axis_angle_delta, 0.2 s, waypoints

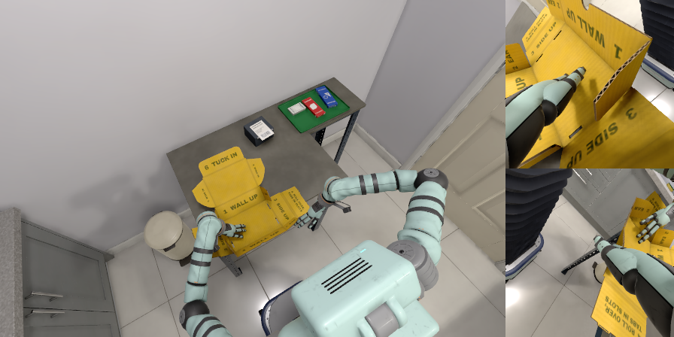R 368 -219 831, -2 -14 -99, 8 99 -14, 25, tips 46 87 62, 22 120 82, 5 130 85. L 481 151 821, 0 33 -94, -3 94 33, 25, tips 47 -87 62, 23 -120 81, 4 -130 84. Base. Camera 132 133 1852, 49 -20 -85, -48 -88 -7

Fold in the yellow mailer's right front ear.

right position: 2.7 0.8 1.0; rotation: -0.49 -0.61 -0.63 0.1; gripper: 2.5; thumb: 0.1 -0.1 0.0; index: 0.0 0.0 0.0; middle: -0.1 0.0 0.0
left position: -0.1 0.2 -0.6; rotation: 0.95 0.29 -0.08 1.9; gripper: 1.1; thumb: 0.0 0.0 0.0; index: 0.0 -0.1 -0.1; middle: 0.1 1.4 1.4
base: 0.0 0.1 0.0
